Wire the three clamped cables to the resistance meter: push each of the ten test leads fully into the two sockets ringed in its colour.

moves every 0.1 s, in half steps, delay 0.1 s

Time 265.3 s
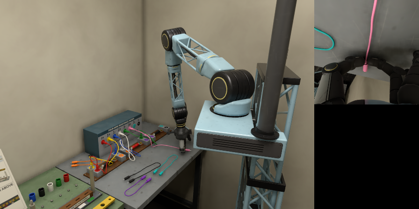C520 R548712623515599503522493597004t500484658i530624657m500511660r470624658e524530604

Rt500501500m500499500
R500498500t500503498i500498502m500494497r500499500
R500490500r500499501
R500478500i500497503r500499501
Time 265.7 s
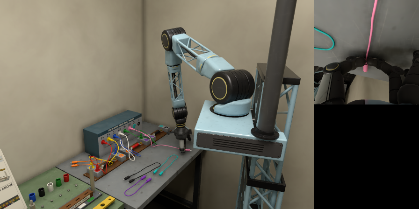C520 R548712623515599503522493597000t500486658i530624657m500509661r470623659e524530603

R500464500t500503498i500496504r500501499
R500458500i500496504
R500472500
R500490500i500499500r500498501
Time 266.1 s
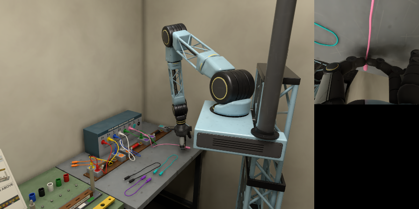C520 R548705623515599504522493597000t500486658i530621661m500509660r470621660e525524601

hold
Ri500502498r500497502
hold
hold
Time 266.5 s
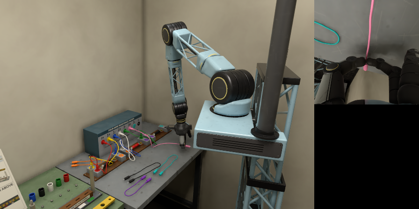C520 R548704623515599503522493597000t500486658i530616665m500509660r470619661e525523601

R494472503501502499500
R487446506503504494500
R474438513506506489500
R462450518506510486500e410480430
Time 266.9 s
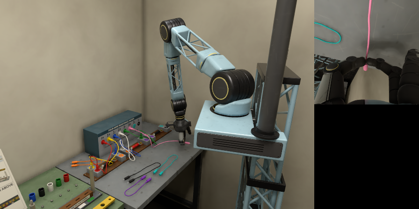C520 R546697624517598505523491597000t500486658i530617664m500509660r470618662e522518597

R456456523507512483500e407490427
R450454529515516489500e419486428
R433450536528520501500
R424456539539522516500
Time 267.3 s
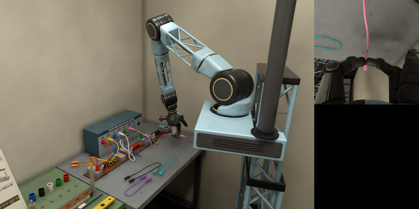C520 R536687630525596511533481593000t500486658i530617664m500509660r470618662e505514583

R426470537541518528500
R433484536541516536500
R439494534539514543500e573480548
R442498531537510547500e586494565
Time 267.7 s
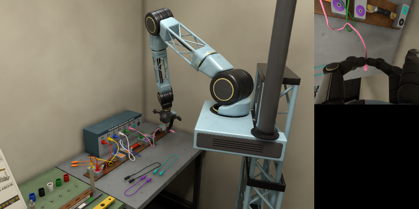C520 R520681638509593536551465579000t500486658i530617664m500509660r470618662e504508577

R443500530533506551500e590512575
R445502528530504554500e591530582
R443504530528502555500
R445504528527500557500
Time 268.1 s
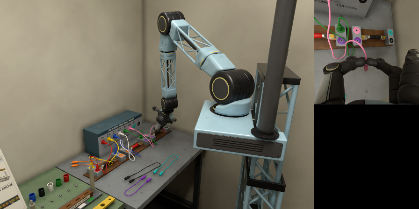C520 R508680645480580556567469568000t500486658i530617664m500509660r470618662e519509590

R445504528527496557500
R445502531526492555500
R443502533526488552500
R442506534523488549500
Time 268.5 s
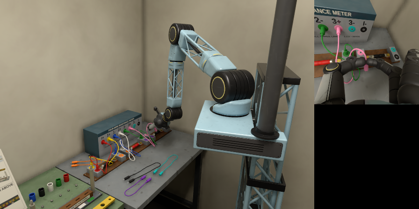C520 R495680652453556568574483565000t500486658i530617664m500509660r470618662e534524606

R443512535519488545500
R452520533515490535500
R466530528
R482528519
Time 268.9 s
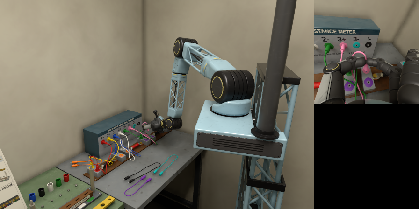C520 R484683659436533569572495569000t500486658i530617664m500509660r470618662e542544615

R491516508501498501500
hold
hold
hold
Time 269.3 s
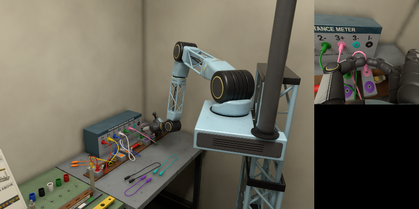C520 R482686661435532569571495570000t500486658i530617664m500509660r470618662e542550616

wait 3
R497504506497500497500
R495510510495500494500
R497512508
R500514503497500497500
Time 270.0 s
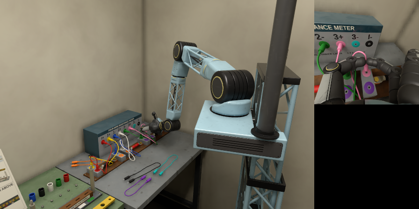C520 R481687662436535568571495570000t500486658i530617664m500509660r470618662e542549615

R500512500
R500510500
R500508500
R501506501
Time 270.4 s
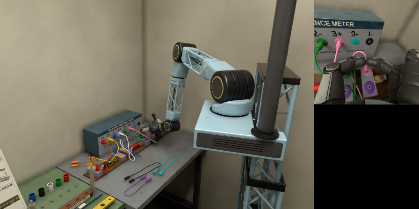C520 R481689663436536568571495570000t500486658i530617664m500509660r470618662e541550616

R504506502
R507508502
R510508502
R510506502t500504498i500503497m500493496r500499501
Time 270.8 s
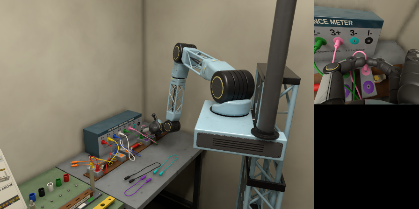C520 R482690663436536568571495570000t500486658i530617664m500509660r470618662e542551616

R508502500
Rt500505497i500503498m500492495r500498502
hold
Rt500506497i500504497m500491495r500497502
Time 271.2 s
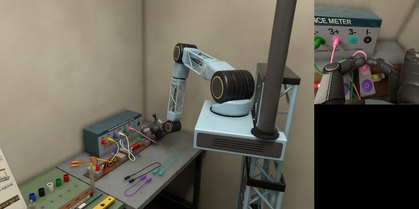C520 R483690663436536568571495570000t500486658i530616665m500508660r470617663e542552616

Rt500507496i500502498m500490494
hold
Rm500488493r500498501
Rt500508496i500497502
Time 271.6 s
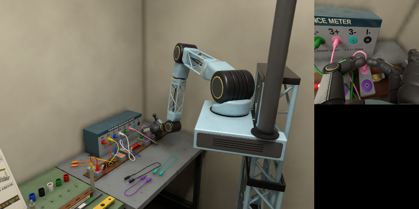C520 R483690663436536568571495570000t500486658i530617663m500508660r470614665e542552616

Rt500509495i500495504m500487492r500498501
R501504499
R501506499t500510494i500496503m500485491r500499501
R501508499e490508498
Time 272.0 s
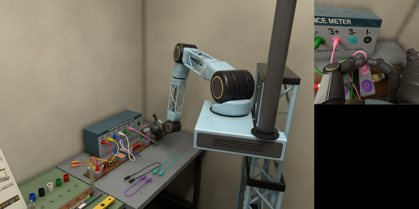C520 R483691663436536568571495570000t500486658i530614666m500508660r470612666e542552616

R501508499t500511494i500499500m500484490r500498502
R501506499t500511493i500499501m500483489
Rt500512493i500498501r500497502
Ri500497502m500482489
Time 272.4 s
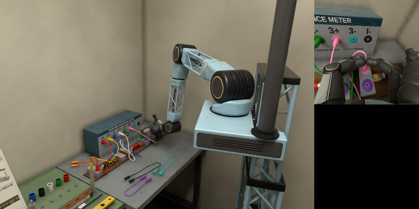C520 R483691663436536568571495570000t500486658i530612667m500508660r470610668e541553616

Ri500499501m500481488r500498501
R503504500t500513492i500498501m500480487r500498501
hold
Rt500514491i500499500m500479486r500498501
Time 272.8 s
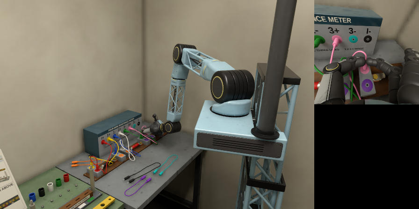C520 R483691663436536568571495570000t500486658i530609669m500508660r470607670e541553616

Rt500515491i500498501m500478485
hold
R503508500t500516490i500497502m500477484r500498501
R504512499
R504516499t500516489i500497502m500476483r500498502
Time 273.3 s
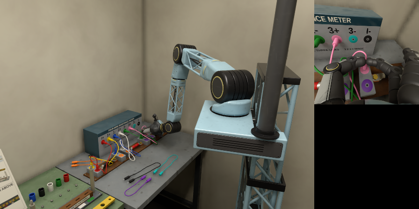C520 R483692664436536568571495570000t500486659i530606671m500508660r470605671e541553616

R504520499
R504524499t500517489i500497501m500474482r500498501
R504526499
R504528499t500518489i500498501m500473481r500498501
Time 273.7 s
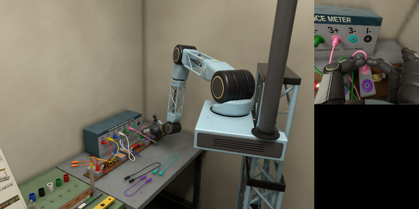C520 R483692664435535568571495570000t500487658i530602673m500508660r470603672e542554616

hold
Rt500518488i500498501m500472480r500498501
Rm500471479r500497501
Rt500519487i500498501m500471478r500497501
hold
Rt500520486i500498501m500470477r500499501
hold
R506526497t500521486i500498501m500469476r500498501
R507518496
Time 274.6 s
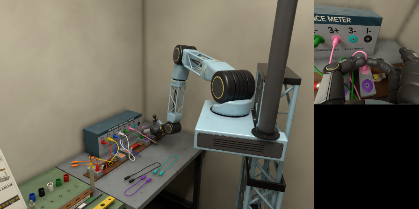C520 R483692664435535568571495570000t500487658i530599674m500508660r470599674e542554616

R507512496t500521485i500498501m500468474r500497501
R507510499
R507516499t500522484i500498501m500467473r500498501
R506520497
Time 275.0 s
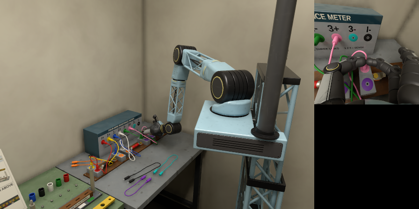C520 R483693663435535568571495570000t500487658i530597675m500508660r470596675e542554616

R506524497
hold
hold
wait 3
R507512499
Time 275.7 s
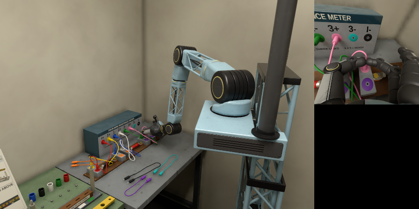C520 R483693663435534568571495570000t500487658i530596676m500508660r470595676e542555616

R507502499i500499500m500468474
R504500499t500515489i500507497m500477482r500508496
R504500499t500502496i500519489m500496493r500520489
Rt500492500i500522486m500511499r500522487
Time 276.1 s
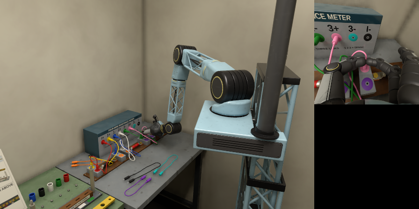C520 R484693663436536568571495570000t500487659i530596675m500508661r470596676e542554616

Rt500490501i500520486m500513500r500516489
Rt500490501i500513490m500514502r500513489
Rt500492500i500508494m500507501
Ri500504497m500502500
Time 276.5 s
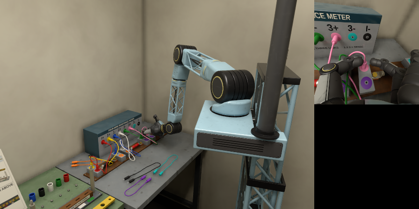C520 R484693663436536568571495570019t500478659i530622659m500520660r470620660e542554616

Rm500499500r500503498
hold
Rt500499500
hold
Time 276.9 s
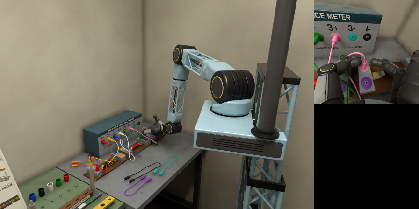C520 R484693663436536568571495570022t500475657i530625657m500521660r470625656e542554616

Rt500501500
R504498496
R521494478
R539490457500500497500t500501501
R540482440494504487500
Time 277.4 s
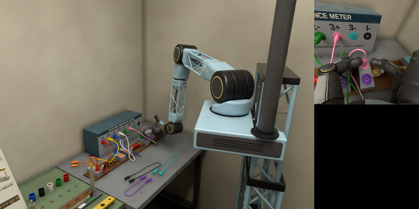C520 R487692660436536568571495570021t500476657i530625657m500520660r470625657e543553616

R530476432486508472500t500502500
R518474433479510459500
R510476440474510453500t500501500
R507476445470510452500
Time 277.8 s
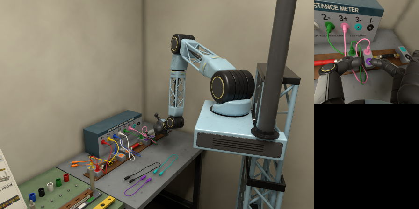C520 R493688646449556566573487567020t500477658i530625657m500520660r470625657e538538612

R505478449468510453500
R502480455471508456500
R498484459472508460500
R498488464473508465500
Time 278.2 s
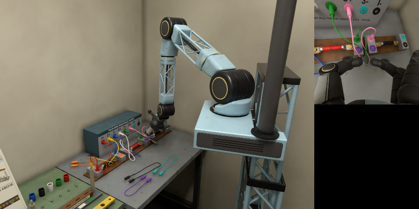C520 R495685637471578556572479566019t500478658i530625657m500520660r470625657e523516596

R499490469477506469500
R498492474482504474500
R498494477481504476500
R498494477483506478500
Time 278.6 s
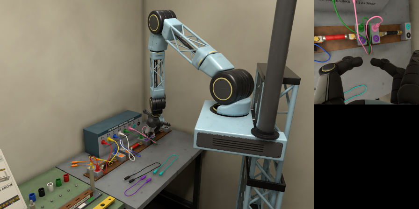C520 R496683629493590542569474568019t500478658i530625657m500520660r470625657e507508580

R497494476483506478500
R496494474483504478500
R496494474483504478500
R497496476483502478500
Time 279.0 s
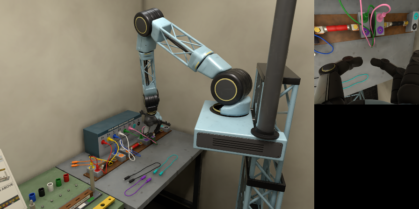C520 R496682624507595530567473569019t500478658i530625657m500520660r470625657e491508564

R496498466475492469500e428542420
R498498453465478461500e435548432
R501496450458456460500e459538461
R500498452451436466500e486524496
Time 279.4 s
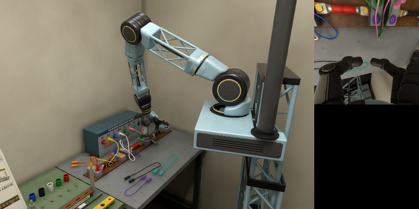C520 R496682616524596515558474577019t500478658i530625657m500520660r470625657e477515549

R502500458447424475500e506510522
R502500460447420483500e518500535
R501500462448418490500e528492542
R502502460451418496500e533488546
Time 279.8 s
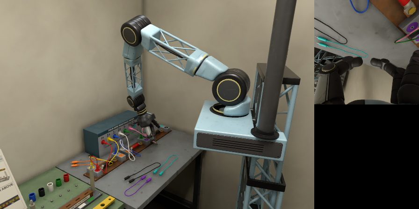C520 R497682605540591497499503600019t500478658i530625657m500520660r470625657e477518551

R503502465455418503500e536480543
R503502465459418508500e539476540
R503500465458418511500e542476540
R503500468458418511500e545478540
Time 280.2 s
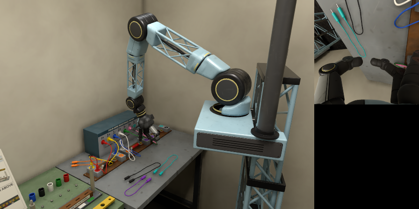C520 R497682598541591494442531575019t500478658i530625657m500520660r470625657e484514559

R504502469460418512500e546482542
R502504469461416514500e546484542
R503504468464416514500e546486545
R503504468464416514500e546490545
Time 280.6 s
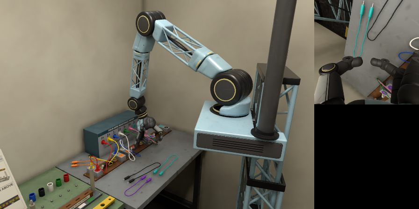C520 R498682591538592493409539516019t500478658i530625657m500520660r470625657e493510568

R504506469464416517500e547492543
R504506469464416517500e547496543
R504506469467416517500e547498543
R503508470468414518500
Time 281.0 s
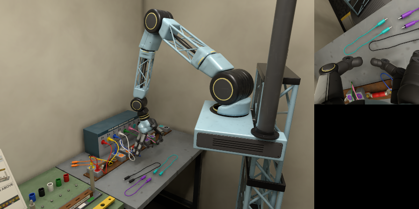C520 R499684585533594491414527457019t500478658i530625657m500520660r470625657e503508576

R504510469469414520500
R503510468471414521500
R503512468473414521500
R505512466475412523500
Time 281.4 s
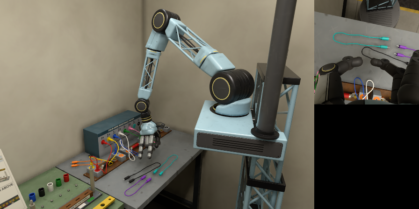C520 R499686578526596490463500407019t500478658i530625657m500520660r470625657e512509585

R505514466476412524500
R505514466479412524500
R505516466482414527500
R505518463483414529500
